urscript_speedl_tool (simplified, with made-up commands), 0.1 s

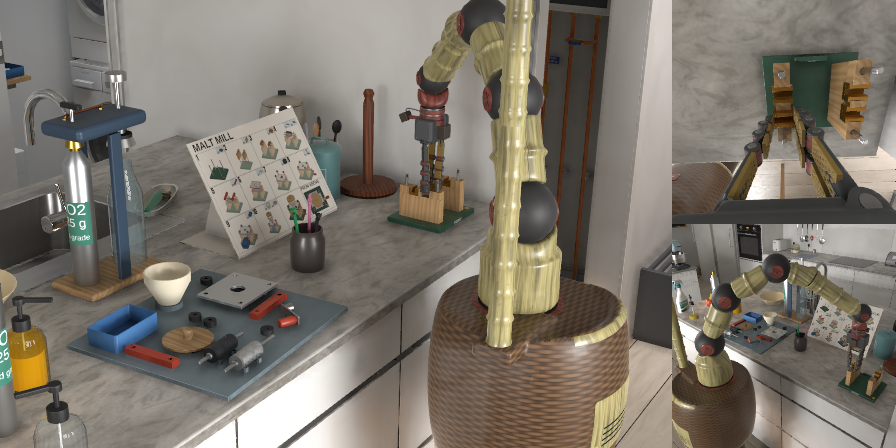R 241 872 2521, 0 100 0, 57 0 82, 28. Base. Camera 990, 0 36 93, 100 0 0

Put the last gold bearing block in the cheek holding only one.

speedl(in_tool([-0.003, -0.002, 0.018, 0.00, 0.00, 0.00]), a=5)
rq_move(216)
set_base([0.000, 0.000, 0.00])
